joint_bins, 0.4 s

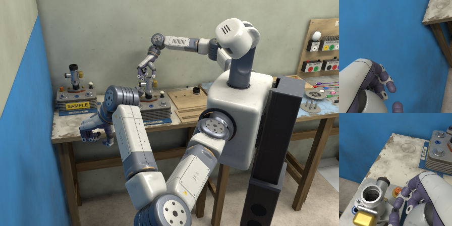R joints 96 58 -98 66 135 -77 -25, 576 -333 174, -42 34 -84, 76 64 -12, 1, tips 18 35 106, 18 57 108, 6 45 63, -10 43 56, -22 41 51. L joints 104 94 -68 134 93 -87 35, 376 353 293, 0 0 -100, -100 9 0, 7, tips 18 -31 107, 18 -63 108, 6 -43 74, -10 -40 66, -21 -39 60. Torso joints 652. Base. Camera -124 975 879, 34 -78 -52, -91 -42 3

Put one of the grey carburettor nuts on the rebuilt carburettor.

125 127 128 128 127 130 128 0 128 128 128 128 128 128 128 128 128 128 128 128 128 128 128 128 128 128 128 128 128 127 19 128 128 128 128 128 128 128 128 128 128 128 128 128 128 128 128 128 128 128
